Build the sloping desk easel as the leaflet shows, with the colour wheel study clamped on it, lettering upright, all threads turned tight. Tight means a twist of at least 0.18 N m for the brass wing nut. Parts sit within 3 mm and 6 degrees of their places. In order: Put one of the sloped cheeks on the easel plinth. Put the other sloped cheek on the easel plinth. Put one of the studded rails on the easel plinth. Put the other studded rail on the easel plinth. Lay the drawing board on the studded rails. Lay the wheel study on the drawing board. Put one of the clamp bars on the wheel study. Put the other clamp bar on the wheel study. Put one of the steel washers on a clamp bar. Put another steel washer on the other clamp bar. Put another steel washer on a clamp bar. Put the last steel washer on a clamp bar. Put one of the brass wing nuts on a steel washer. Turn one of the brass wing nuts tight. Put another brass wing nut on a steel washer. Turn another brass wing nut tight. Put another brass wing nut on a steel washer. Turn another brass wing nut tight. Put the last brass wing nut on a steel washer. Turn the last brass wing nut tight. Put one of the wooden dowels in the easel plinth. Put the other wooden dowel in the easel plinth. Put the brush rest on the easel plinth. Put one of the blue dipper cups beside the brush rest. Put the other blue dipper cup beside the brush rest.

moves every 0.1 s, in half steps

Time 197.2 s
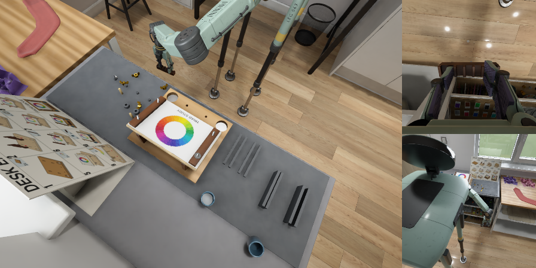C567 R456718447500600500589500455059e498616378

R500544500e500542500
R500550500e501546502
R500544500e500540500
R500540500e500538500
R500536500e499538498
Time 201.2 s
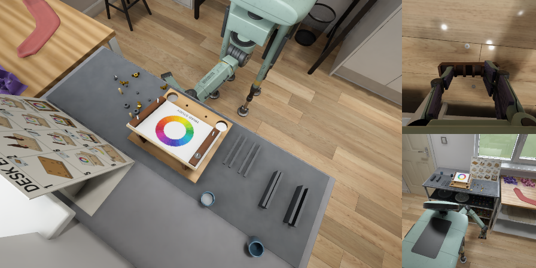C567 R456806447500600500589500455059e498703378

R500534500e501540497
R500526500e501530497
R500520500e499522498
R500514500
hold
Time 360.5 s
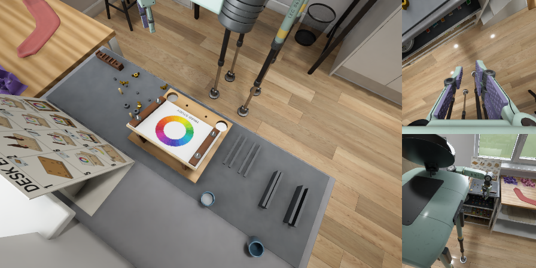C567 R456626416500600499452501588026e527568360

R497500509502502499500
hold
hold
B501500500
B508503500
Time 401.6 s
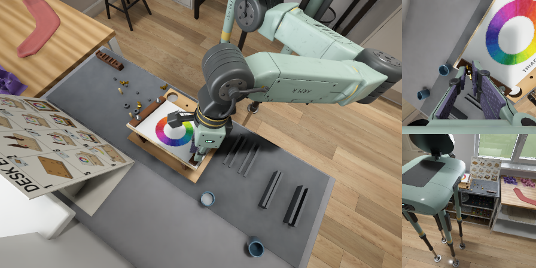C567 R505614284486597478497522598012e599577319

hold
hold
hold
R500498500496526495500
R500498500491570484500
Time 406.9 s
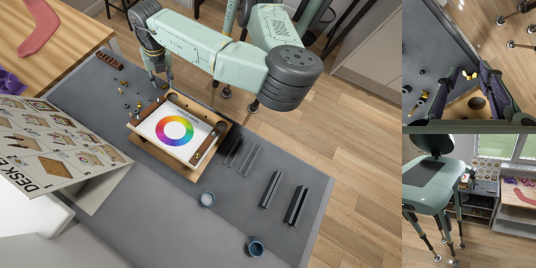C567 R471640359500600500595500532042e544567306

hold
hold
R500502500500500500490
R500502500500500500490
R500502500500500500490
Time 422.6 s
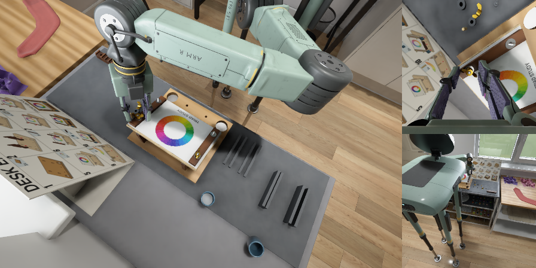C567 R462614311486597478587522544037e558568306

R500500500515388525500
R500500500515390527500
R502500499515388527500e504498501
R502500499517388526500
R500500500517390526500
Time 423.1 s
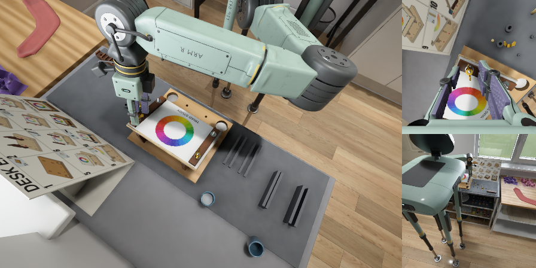C567 R462614311486597478502523597037e558566307

R500500500516390524500
R502500499516388524500
R500500500515388525500
R500500500515388527500
R501500502515390527500e503496501
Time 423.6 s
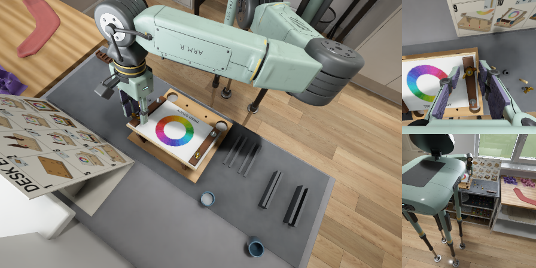C567 R462614311486597478416500554037e559563308

R501500502517388526500
R500500500517388526500
R500500500516390524500
R500500500516390524500
R499500503515390525500
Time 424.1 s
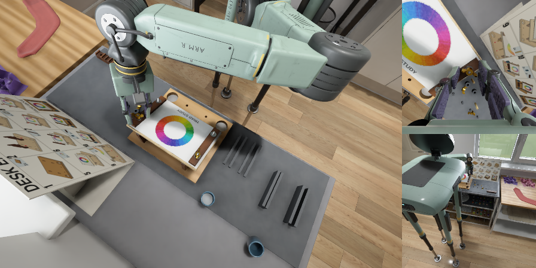C567 R462614311486597478412478457037e560560309

R498500501515390525500
R500500500513412519500e501494502
R500500500508454510500
hold
hold
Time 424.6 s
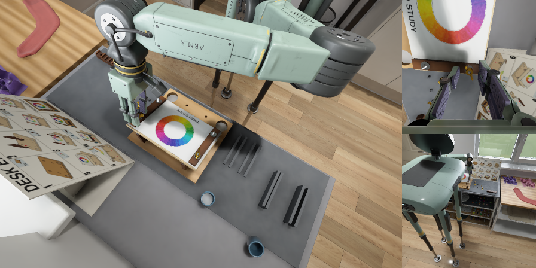C567 R462614311486597478456474414037e559558309

hold
R500500500500500500463
hold
hold
hold
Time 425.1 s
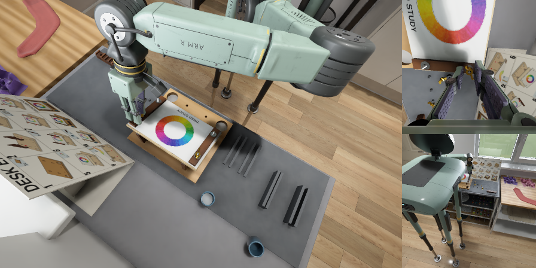C567 R462614311486597478456474414018e559558309

hold
hold
hold
hold
hold
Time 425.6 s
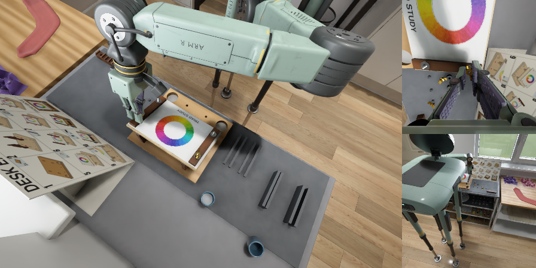C567 R462614311486597478456474414011e559558309

hold
R500500500496524495500
R502500499491566484500
R502500499486600477500
R502500499484608476500
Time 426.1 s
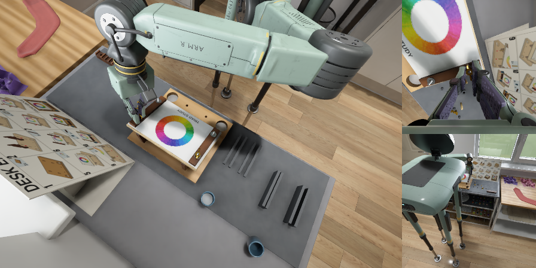C567 R462614311486597478417477449011e559560309

R500500500484612476500
R500500500485612475500
R500500500485612473500
R500500500485610475500e498518494
R499500498485612475500
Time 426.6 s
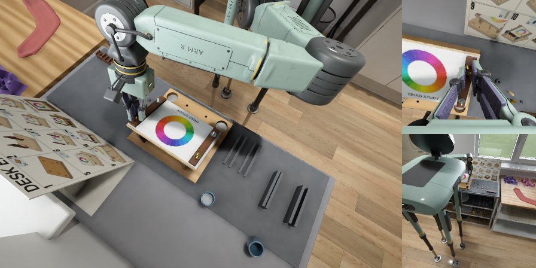C567 R462614311486597478411498546011e559563308

R499500498485612475500
R500500500485610475500
R500500500485610475500
R500500500485612475500
R500500500485610475500
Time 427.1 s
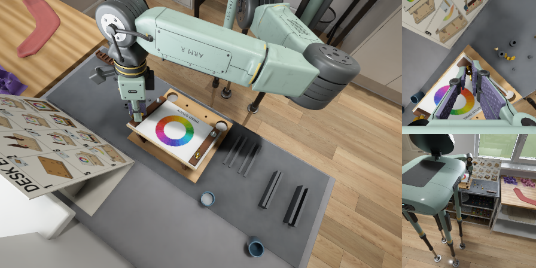C567 R462614311486596478492521597011e559565307

R500500500485612473500
R498500501485612473500e494514496
R498500501485612473500
R500500500485610473500
R500500500485610473500
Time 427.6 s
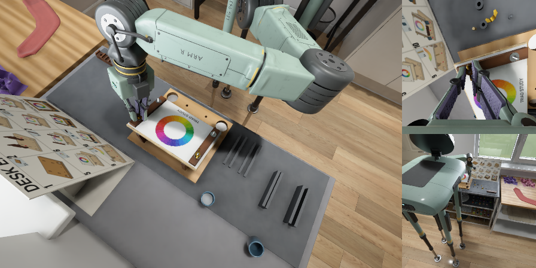C567 R462614311486597478581524553011e558568306

R500500500485608473500
R501500502485610473500
R501500502483612474500
R501500502483612474500
R501500502483610474500
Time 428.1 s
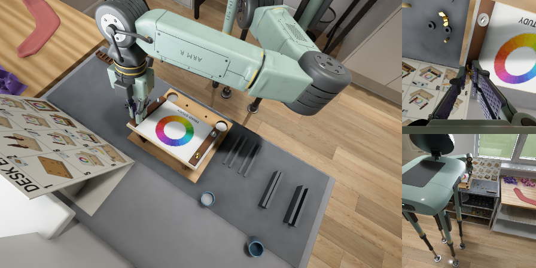C567 R462614311486597478591504458011e558569306

R501500502483612474500e495508497
R501500502483612474500
R501500502483610474500
R500500500483612474500
R500500500487588479500
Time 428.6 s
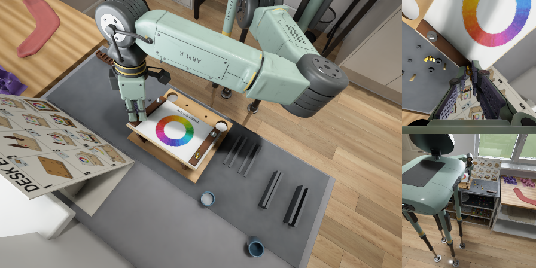C567 R462614311486597478512480403011e558571306

R500498500492544490500
R500498500497512497500
hold
hold
R500498500500500500526
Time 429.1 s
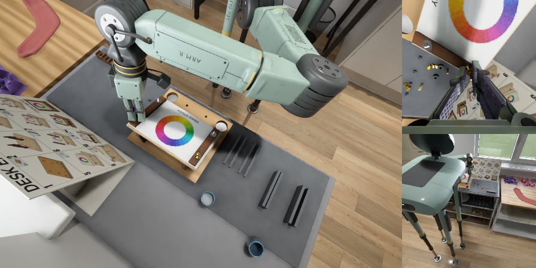C567 R462614311486597478501478402011e557571306

hold
hold
hold
hold
hold
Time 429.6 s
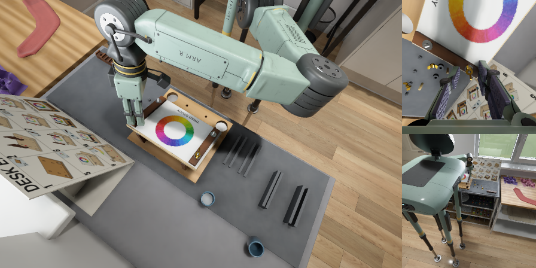C567 R462614311486597478501478402037e557570306

hold
hold
R500500500502476506500
R500500500509432516500e500502500
R500500500514402523500
R500500500516392524500
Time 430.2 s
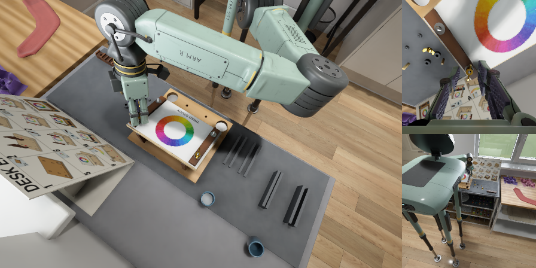C567 R462614311486597478550488414037e557571306

R500500500516388524500
R499500498515388525500
R499500498515388527500e500500500
R500500500515390527500
R500500500517392526500
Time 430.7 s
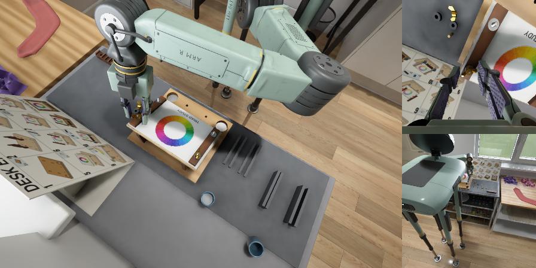C567 R462614311486597478599514497037e558569306

R500500500517388526500
R500500500516390524500
R502500499515388525500
R501500497515388525500
R501500497515390525500
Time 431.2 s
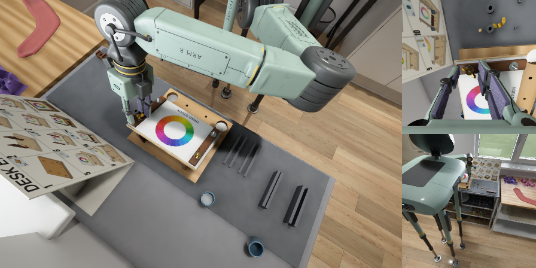C567 R462614311487597478551526582037e558567307

R500500500517388526500e503498501
R501500502517388526500
R500500500515390527500
R502500499515390525500
R503500501516390524500
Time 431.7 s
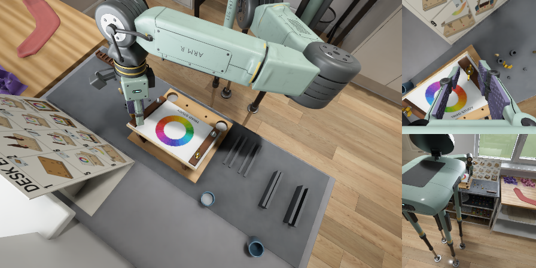C567 R462614311486597478452513587037e559565307

R500500500516390524500e503494501
R500500500515388527500
R500500500515390525500
R501500502515390525500
R499500503517388526500e501494502
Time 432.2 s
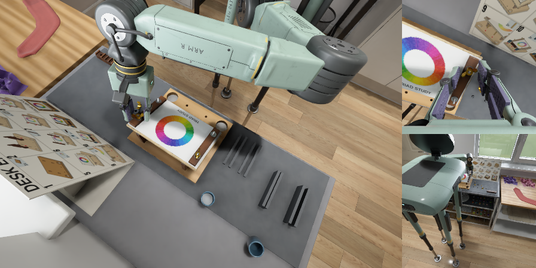C567 R462614311486597478401487505037e559562308

R500500500517390526500
R500500500516390524500
R500500500515388525500
R498500501515388527500
R498500501513412521500
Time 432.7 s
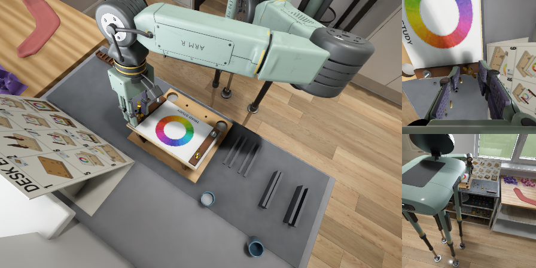C567 R462614311486596478446474420037e560559309

R500500500508454510500
hold
hold
R500500500500500500463
hold
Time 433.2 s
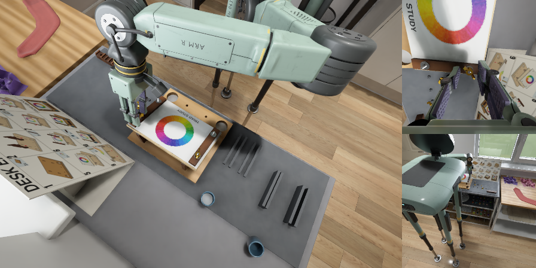C567 R462614311486597478457474414032e560558310

hold
hold
hold
hold
hold
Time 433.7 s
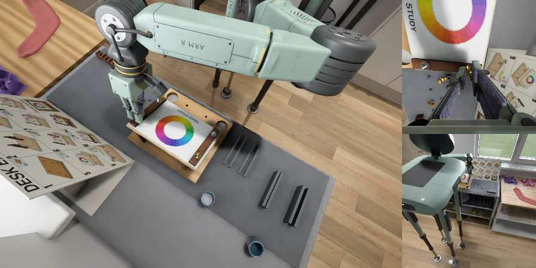C567 R462614311486597478456474414011e560558310

hold
R500498500499508498500
R500498500492546490500
R500498500487584481500e498516494
R500500500485606475500
